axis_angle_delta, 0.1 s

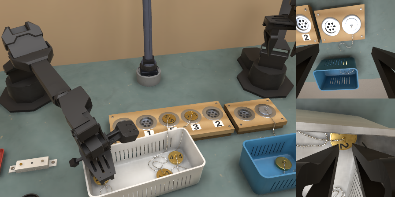R 472 -167 60, -21 2 -98, -89 -42 18, 16. L 257 368 260, 3 -4 -100, 7 100 -4, 66. Camera 912 -71 667, -76 6 -64, 8 100 0

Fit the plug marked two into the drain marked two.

right position: -0.1 0.0 -0.3
left position: 0.0 0.0 0.0; rotation: -0.73 -0.55 -0.41 0.1
